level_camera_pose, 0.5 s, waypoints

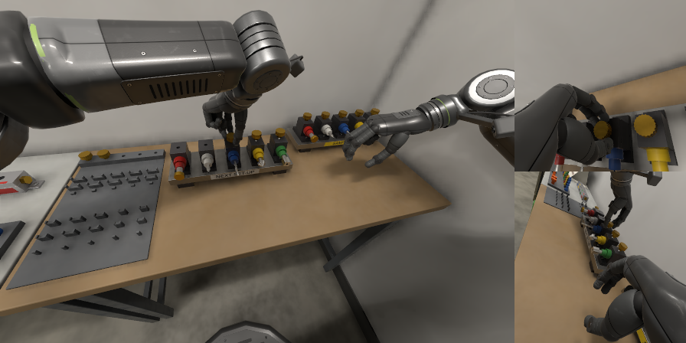R 271 265 315, -27 96 -7, -94 -25 22, 40, tips 15 19 125, 23 74 125, 6 75 125, -10 40 66, -21 39 60. L -47 254 361, 0 100 0, 62 1 -79, 22, tips 14 -28 125, 24 -65 126, 6 -66 125, -10 -40 66, -21 -39 60. Base. Head -15 31. Camera 361, 5 72 69, 100 -7 0
R568566329473596493406475522040t500500500i500500500m500500500r500500500l500500500 L488563340500600500562501421022t500500500i500500500m500500500r500500500l500500500 B500500500 E500500

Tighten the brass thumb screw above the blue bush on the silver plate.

R567566329473596493406475522040r501500500 L488564340500600500483500401003t502476491i498509497m500508497r500500495l501499496 B500501500
